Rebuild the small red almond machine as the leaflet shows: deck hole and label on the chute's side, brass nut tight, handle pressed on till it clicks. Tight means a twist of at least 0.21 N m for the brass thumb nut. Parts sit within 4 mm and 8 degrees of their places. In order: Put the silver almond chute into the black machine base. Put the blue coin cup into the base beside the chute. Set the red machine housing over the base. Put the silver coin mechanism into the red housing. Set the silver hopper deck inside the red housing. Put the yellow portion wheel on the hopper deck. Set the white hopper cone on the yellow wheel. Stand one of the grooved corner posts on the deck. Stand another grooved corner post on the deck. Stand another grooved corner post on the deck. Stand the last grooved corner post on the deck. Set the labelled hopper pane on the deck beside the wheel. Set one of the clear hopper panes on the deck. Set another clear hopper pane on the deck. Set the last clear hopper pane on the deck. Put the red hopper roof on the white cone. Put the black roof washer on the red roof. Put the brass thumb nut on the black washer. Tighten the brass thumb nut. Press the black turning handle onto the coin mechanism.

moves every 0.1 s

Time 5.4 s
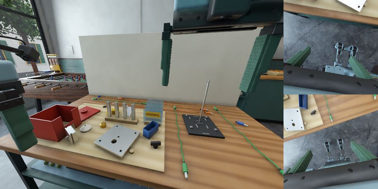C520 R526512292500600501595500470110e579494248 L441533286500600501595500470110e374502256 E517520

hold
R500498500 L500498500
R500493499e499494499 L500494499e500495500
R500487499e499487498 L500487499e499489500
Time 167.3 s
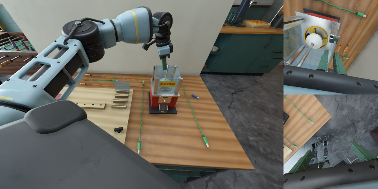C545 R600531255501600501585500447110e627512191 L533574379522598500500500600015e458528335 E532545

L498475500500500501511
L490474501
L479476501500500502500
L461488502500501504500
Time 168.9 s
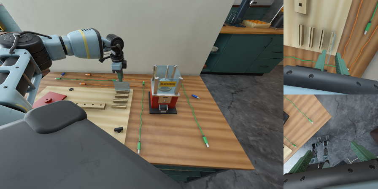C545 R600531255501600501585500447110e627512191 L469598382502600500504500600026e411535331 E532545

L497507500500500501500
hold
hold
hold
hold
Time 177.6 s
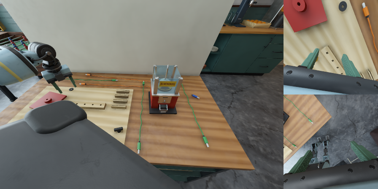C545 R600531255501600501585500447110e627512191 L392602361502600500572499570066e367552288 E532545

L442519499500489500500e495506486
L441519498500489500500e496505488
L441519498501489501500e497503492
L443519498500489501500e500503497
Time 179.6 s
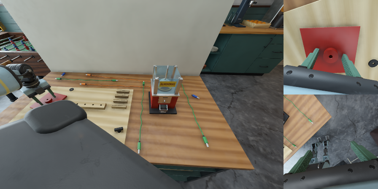C545 R600532255501600501585500447110e627512191 L352624360501600501551499586066e366555285 E532545

L500500500500500500460
L500500500500500500460
L500500500500500500460
L500500500500500500490
L500500500500500500490
L500500500500500500490
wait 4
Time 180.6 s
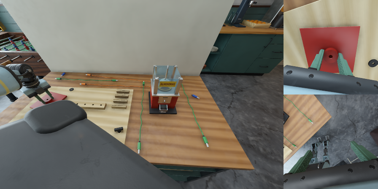C545 R600532255501600501585500447110e627512191 L352624360501600501551499586038e366555285 E532545

L500494500
L502487500
L514480501e498501495
L527474501500499500500e498502494
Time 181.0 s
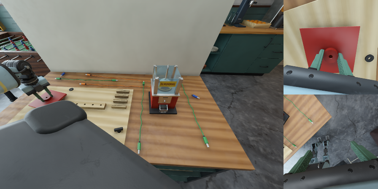C545 R599531255500600501585500447110e627511191 L355618359501600501551499586038e365554283 E532545

L539467501500498500500e498500494
L547462502500498499500e500499499
L550461501500498500500
L551460501500498500500
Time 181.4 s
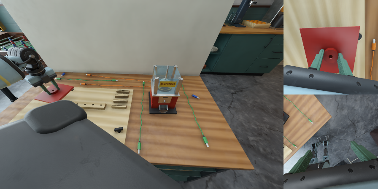C545 R600531255501600501585500447110e627512191 L375603360501600501548499588038e365554283 E532545

L551462500500498500500
L552462501500498499500
L553464502500498499500
L555465502500498499500
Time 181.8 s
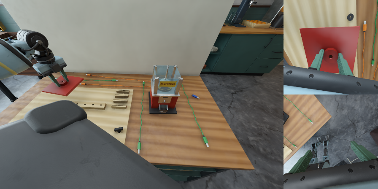C545 R600531255501600501585500447110e627512191 L397587361501600501545498589038e367550289 E532545

L556466501500498500500
L555468501500498500500
L556469501500498499500
L556470501499498499500
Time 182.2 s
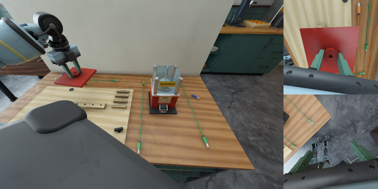C545 R600531255501600501585500447110e627512191 L420574361501600501542499591038e374544301 E532545

L557472501500498500500
L558474501500498500500
Re500500499 L559475501500498500500e532477530
L558476502500497500500e535474528
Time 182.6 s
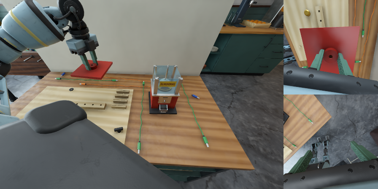C545 R600531255501600501585500447110e627512191 L445563361501600500539499592038e386536315 E532545

L559477501
L559480501500498499500
L560482501500497499500
L561484501500497500500
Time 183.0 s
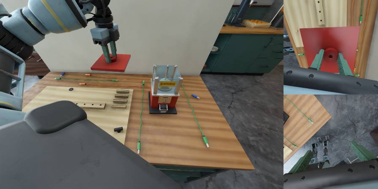C545 R599531255501600501585500447110e626512191 L470554362501600500535500594038e404526326 E532545

L562486501501498500500e550480517
L562487501501498500500e552481513
L561488501500498500500e553483509
L561491501500498500500e558486507
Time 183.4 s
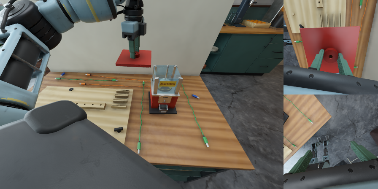C545 R600531255501600501585500447110e627512191 L497549362500600500532500595038e427518332 E532545

L562491501501497499500
L563495501501497499500
L562498502500498499500
L559503502500498500500
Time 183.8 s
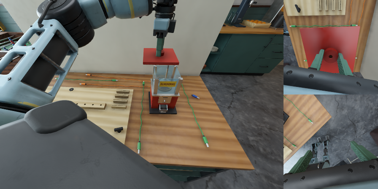C545 R600532255501600501585500447110e626512191 L524548363501600500528500596038e453515332 E532545

L542517501501498500500
L524528501
L508521502
hold
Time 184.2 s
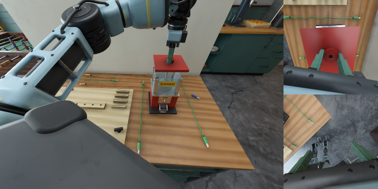C545 R600531255501600501585500447110e627512191 L533557363501600501526499596038e465519331 E532545

L499499500
hold
hold
hold
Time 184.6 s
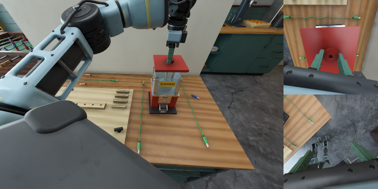C545 R600531255501600501585500447110e626512191 L533557364501600501527499596038e465519331 E532545

L499500501
L499502501
L499505501
L499507500
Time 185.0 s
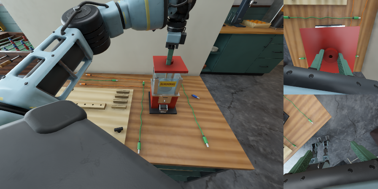C545 R600531255501600501585500447110e626512191 L533559364501600501527499596038e465520332 E532545

L500508500
L500507500
L500504500
hold
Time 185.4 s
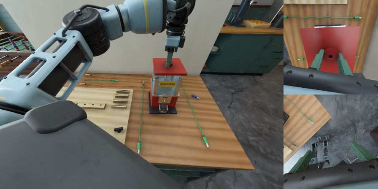C545 R600531255501600501585500447110e627512191 L533561364501600501527499596038e464521332 E532545

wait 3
L500504499
L500508499
L500510500
L500507500
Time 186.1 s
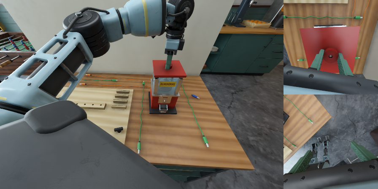C545 R600531255501600501585500447110e627512191 L533565364501600501526499596038e463523333 E532545

hold
hold
hold
L500499500
hold
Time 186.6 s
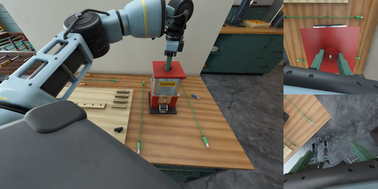C545 R600531255501600501585500447110e627512191 L533566364501600501526499596038e463523333 E532545

L500503500
L500506499
L500508500
L500507500
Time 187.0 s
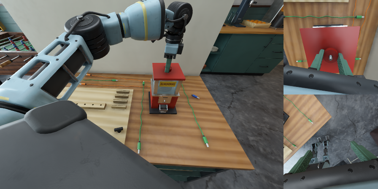C545 R600531255501600501585500447110e627512191 L533569364501600501527499596038e463525334 E532545

L500505500
hold
hold
hold
L500502500500500500518
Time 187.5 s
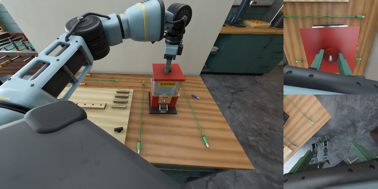C545 R600532255501600501585500447110e627512191 L533569364501600501527499596039e463525334 E532545

hold
hold
hold
L500497500
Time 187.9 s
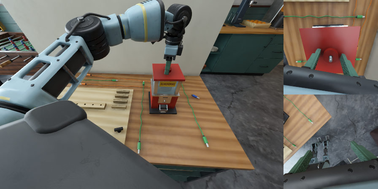C545 R600532255501600501585500447110e627512191 L533570364501600501527499596056e463525334 E532545

L500490500
L500484500
L500483500
L493481501500500500497
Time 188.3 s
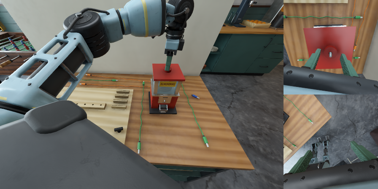C545 R600531255501600501585500447110e627512191 L533563364501600501527499596055e463523333 E532545

L482477503e485485499
L465480506
L448492508500501500500
L439501510
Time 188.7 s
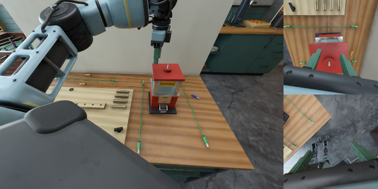C545 R600531255500600501585500447110e626512191 L516557367501600501527499596053e450519334 E532545

L437505511499501500500
L438507510499502501500
L437509510
L438510510500501500500
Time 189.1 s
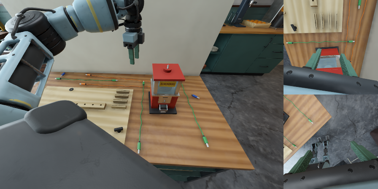C545 R600531255500600501585500447110e626512191 L489561371501600501529499596053e426523334 E532545

L438512510500501500500
L438515510500502500500e454512487
L439517510e457512484
L440518510500501501500
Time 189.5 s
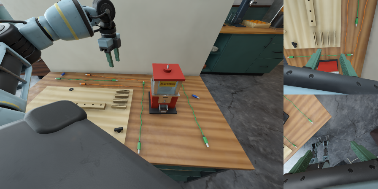C545 R600531255501600501585500447110e627512191 L462567375502600501531499595053e406529328 E532545

L440519510500501501500
L441522509
L442523509499501500500
L442525510500502500500
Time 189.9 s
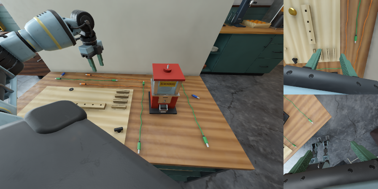C545 R600531255501600501585500447110e627512191 L437577379502600500533499594053e392536320 E532545

L443527510
L444529509500501501500
L444530509500501501500
L445531509500501500500
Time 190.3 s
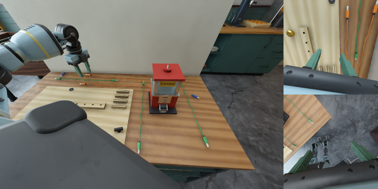C545 R600531255501600501585500447110e626512191 L413590383501600500535499594053e383541313 E532545

L446532509500501500500
L446534509
L448535509501501500500
L449537509501502500500
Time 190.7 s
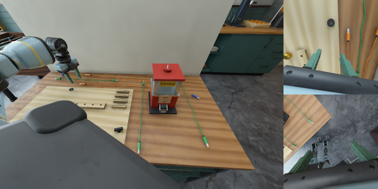C545 R600531255501600501585500447110e627512191 L390605387502600500537499593053e381544310 E532545

L449537508
L455536507
L466534506e514505515
L479525505501501501500
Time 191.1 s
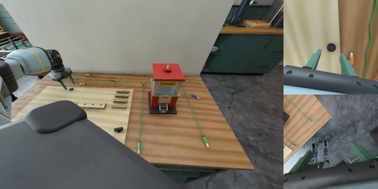C545 R600531255501600501585500447110e627512191 L373620390501600501537499593053e385547315 E532545

L492510504
L499503500
hold
L500500500
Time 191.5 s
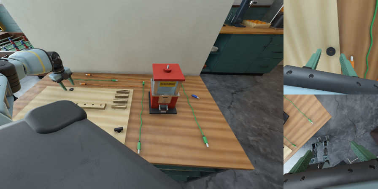C545 R600531255501600501585500447110e627512191 L372621390501600501538498592053e386548316 E532545

L501501501
L501504500499500500500
L501507500
L501509500
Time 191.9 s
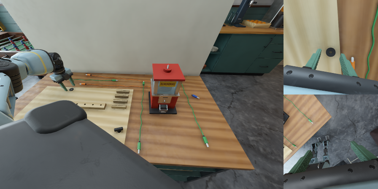C545 R600531255501600501585500447110e627512191 L372623390501600501538499592053e387548317 E532545

L501510500
L500510500
L499507500
L500503500
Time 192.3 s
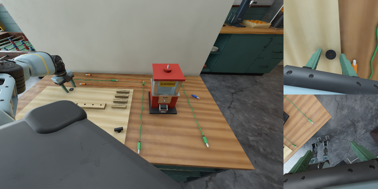C545 R600531255501600501585500447110e627512191 L372627390501600501538499592053e388550318 E532545

hold
hold
L500500500500500500460
L500500500500500500460
L500500500500500500460
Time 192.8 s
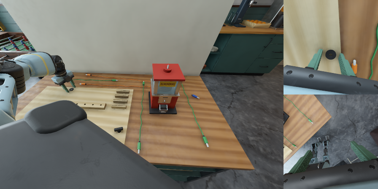C545 R600531255501600501585500447110e627512191 L372627390501600501538499592039e388550318 E532545

L500500500500500500461
hold
hold
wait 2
L500494500
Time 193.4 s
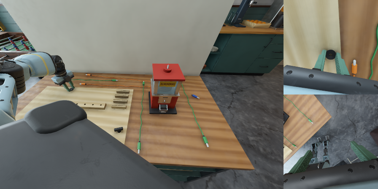C545 R600531255501600501585500447110e627512191 L372627390501600501538499592027e388550318 E532545

L503488500
L516484497
L530483494
L545479493
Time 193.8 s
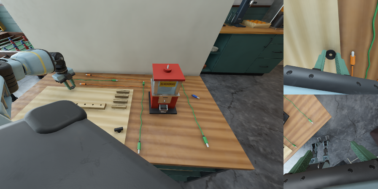C545 R600531255501600501585500447110e627512191 L379621389500600501538499592027e384547314 E532545

L554476492500499499500
L557474491
L558474490
L558474490
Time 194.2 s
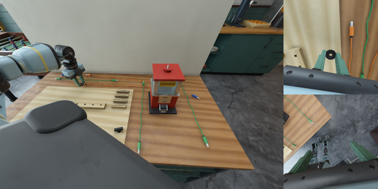C545 R600531255501600501585500447110e627512191 L402610385501600501537498593027e381545311 E532545

L558474491499500500500
L558474491
L558474491499499500500e514488514
L558474490e518487516
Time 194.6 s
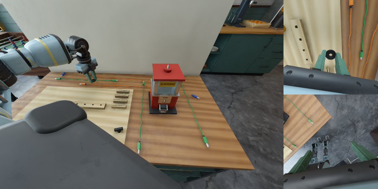C545 R600531255501600501585500447110e627512191 L427599381501600500537499593027e386542316 E532545

L557473491
L557474491
L558474491
L558474491
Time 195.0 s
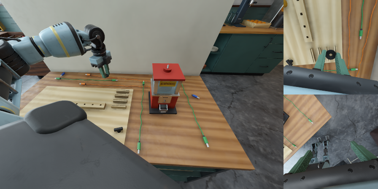C545 R599531255501600501585500447110e626512191 L452587377501600500536500593027e396536324 E532545

L558474490
L557474491500499500500e536483516
L557474491e541480515
L558473491
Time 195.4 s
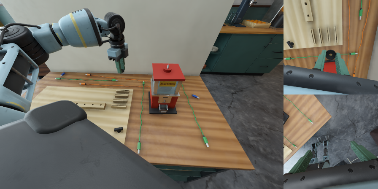C545 R600531255501600501585500447110e627512191 L476576373500600500536500593027e413530331 E532545

L558474491500500499500
L557475491
L557474491
L557474490500499500500
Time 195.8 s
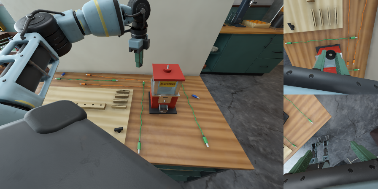C545 R600532255501600501585500447110e627512191 L501564369501600500536500593027e434523335 E532545

L558474491e556481497
L558475491
L556480491
L543500493
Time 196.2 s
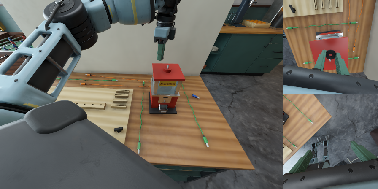C545 R600531255501600501585500447110e626512191 L526553365501600499535500594027e458516332 E532545

L527520496
L512520499
hold
hold
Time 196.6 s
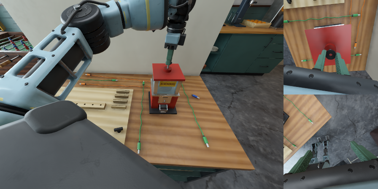C545 R600531255501600501585500447110e626512191 L533559364501600500535500594027e465519331 E532545

hold
hold
hold
L500504500
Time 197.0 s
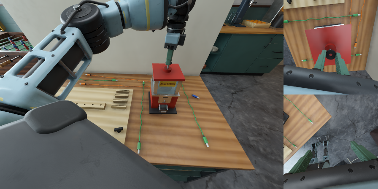C545 R600531255501600501585500447110e626512191 L533559364501600500535500594027e465519331 E532545

L500507499501500500500
L500508499
L500507500
L500505501
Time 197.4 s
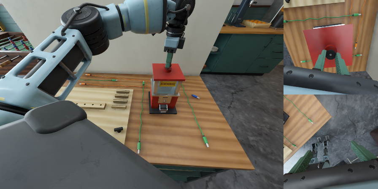C545 R600531255501600501585500447110e626512191 L533563364501600501535499594027e464520332 E532545

hold
L500500500
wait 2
L500504500
L500507500
L500509500
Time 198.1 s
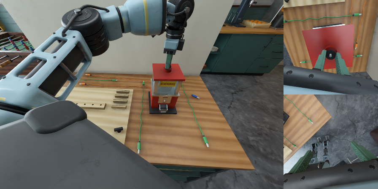C545 R600531255501600501585500447110e626512191 L533564364501600501535499594027e463521333 E532545

L500507500
L500505500
L500502500
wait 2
L500502500500500500514
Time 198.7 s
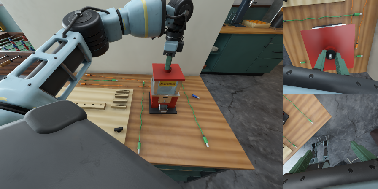C545 R600531255501600501585500447110e627512191 L533566364501600501535499594027e463522333 E532545

hold
hold
hold
L500498500
